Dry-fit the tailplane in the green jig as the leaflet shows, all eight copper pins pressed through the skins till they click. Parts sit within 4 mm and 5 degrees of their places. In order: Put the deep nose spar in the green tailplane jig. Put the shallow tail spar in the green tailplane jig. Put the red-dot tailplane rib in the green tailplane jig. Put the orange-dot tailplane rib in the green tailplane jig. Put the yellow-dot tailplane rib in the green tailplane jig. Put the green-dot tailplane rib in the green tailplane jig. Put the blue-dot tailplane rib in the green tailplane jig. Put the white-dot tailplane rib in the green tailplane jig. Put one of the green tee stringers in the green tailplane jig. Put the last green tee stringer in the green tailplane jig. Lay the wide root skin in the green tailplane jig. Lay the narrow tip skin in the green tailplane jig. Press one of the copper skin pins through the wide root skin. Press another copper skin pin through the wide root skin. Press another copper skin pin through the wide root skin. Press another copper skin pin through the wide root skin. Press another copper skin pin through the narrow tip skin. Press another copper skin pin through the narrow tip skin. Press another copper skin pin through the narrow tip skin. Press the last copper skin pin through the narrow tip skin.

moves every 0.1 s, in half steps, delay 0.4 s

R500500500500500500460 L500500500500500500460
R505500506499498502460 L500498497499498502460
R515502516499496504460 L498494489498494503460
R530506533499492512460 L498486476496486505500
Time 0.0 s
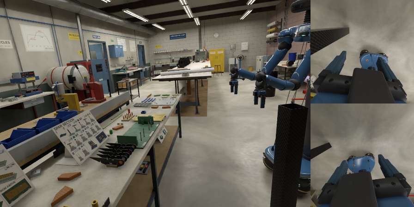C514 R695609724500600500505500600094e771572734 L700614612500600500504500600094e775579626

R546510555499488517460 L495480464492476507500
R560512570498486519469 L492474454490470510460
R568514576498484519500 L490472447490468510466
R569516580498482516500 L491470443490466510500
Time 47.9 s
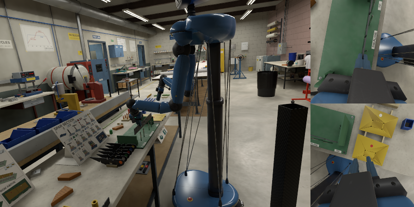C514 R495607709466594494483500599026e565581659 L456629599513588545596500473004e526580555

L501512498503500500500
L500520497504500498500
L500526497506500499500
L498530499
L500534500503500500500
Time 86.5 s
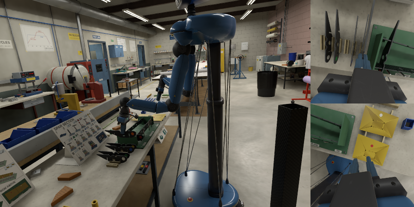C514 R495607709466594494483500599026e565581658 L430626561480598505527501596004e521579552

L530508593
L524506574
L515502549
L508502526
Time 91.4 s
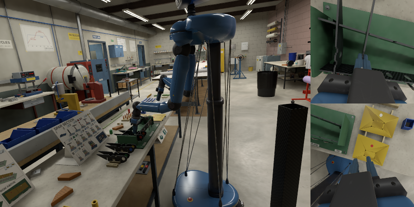C514 R495607709466594494483500599026e565581658 L443645601480598505527500596012e525579559

L500494500
L500486500
L500468497
L497452488
L487448468
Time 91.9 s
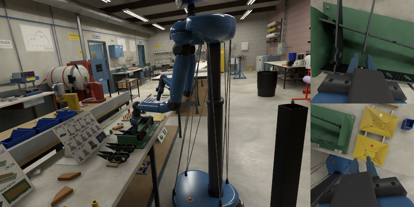C514 R495607709466594494483500599026e565581658 L443645601480598505527500596026e525579559

L478454446
L469468421
L463482407
L461492403
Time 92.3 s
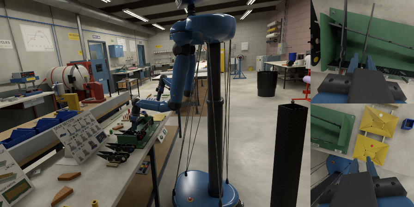C514 R495607709466594494483500599026e565581658 L443637599480598505527500596026e525580559

L460500404
L465514413
L471522425
L480522447
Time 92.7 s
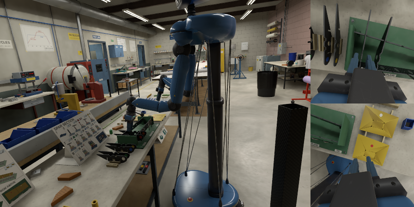C514 R495607709466594494483500599026e565581658 L435631581480598506527500596026e524580556

L489516469
L494508488
hold
L500498500
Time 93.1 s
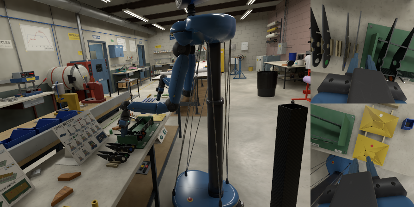C514 R495607709466594494483500599026e565581658 L428634563480598506527500596026e520579552

hold
hold
L500502500
L500512497
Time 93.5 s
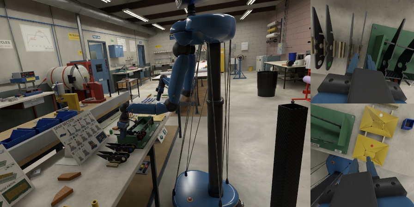C514 R495607709466594494483500599026e565581658 L427636561480598505527500596026e519579552

L498526493
L496544489
L496554489
L499550492
L501540496
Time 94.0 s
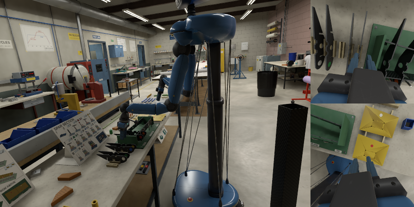C514 R495607709466594494483500599026e565581658 L427637560480598505527500596026e519579552

L500524500
L502512501
L502504501
hold
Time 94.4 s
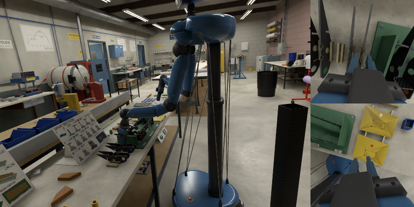C514 R495607709466594494483500599026e565581658 L426648558480598505527500596026e517578551

hold
L500500500500500500474
hold
hold
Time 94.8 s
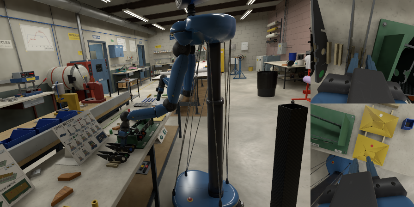C514 R495607709466594494483500599026e565581658 L427652558480598505527500596026e516578551

hold
hold
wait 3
L500494500
L500486500
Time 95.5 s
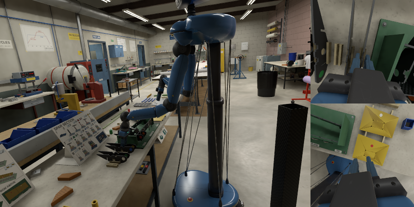C514 R495607709466594494483500599026e565581658 L427652558480598505527500596010e516578551

L500470500
L501448498
L502430504
L505420514
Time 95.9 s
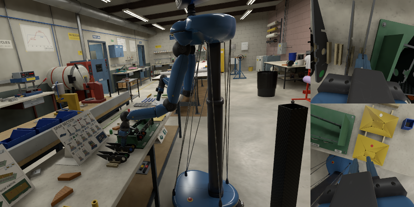C514 R495607709466594494483500599026e565581658 L426651558480598505527500596004e516578551

L510426533
L521444559
L529464580
L536480595
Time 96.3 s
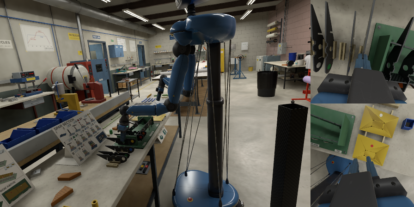C514 R495607709466594494483500599026e565581658 L427638559480598505527500596004e518579551

L538488602
L539494605
L537500603
L537506603
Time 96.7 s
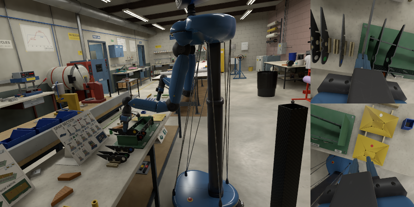C514 R495607709466594494483500599026e565581658 L432628573480598505527501596004e521579554

L535510602
L535512597
L529510580
L520506556
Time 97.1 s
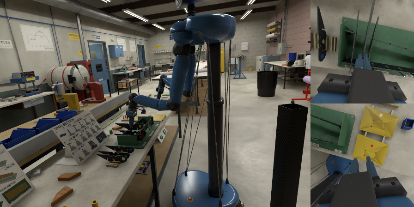C514 R495607709466594494483500599026e565581658 L440627596480598505527501596004e523579558

L511502531
hold
hold
hold
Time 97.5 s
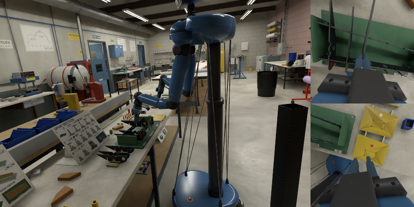C514 R495607709466594494483500599026e565581658 L447629615480598505527501596004e523579563

L500500500
hold
hold
hold
